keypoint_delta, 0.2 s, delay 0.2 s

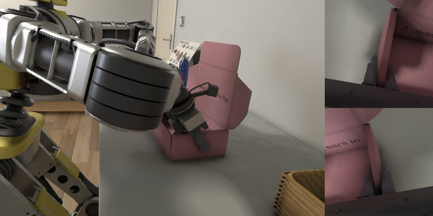R 127 279 587, 52 84 17, 31 1 -95, 10. L 54 293 815, 50 85 16, 30 0 -95, 9. Base. Camera 1098, 2 30 95, 100 -8 0

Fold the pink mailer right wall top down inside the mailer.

R502501500502500492498500504 L499511500504496512509496495 B500500500
